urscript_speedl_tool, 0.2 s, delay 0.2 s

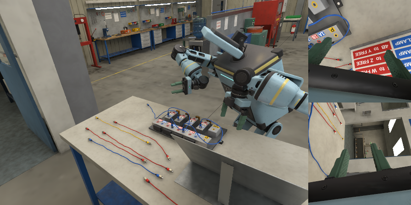R 82 468 1106, -98 5 -18, -3 -99 -12, 46. L 307 478 698, -19 98 -5, 25 -1 -97, 110. Base. Camera 686, -4 45 89, 100 10 0

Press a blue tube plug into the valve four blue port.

speedl(in_tool([-0.032, 0.002, 0.017, -0.07, -0.24, 0.33]), a=5) # right
rq_move(149) # right
speedl(in_tool([0.000, 0.000, 0.000, 0.00, 0.00, 0.00]), a=5) # left
rq_move(0) # left
set_base([0.000, 0.000, 0.00])
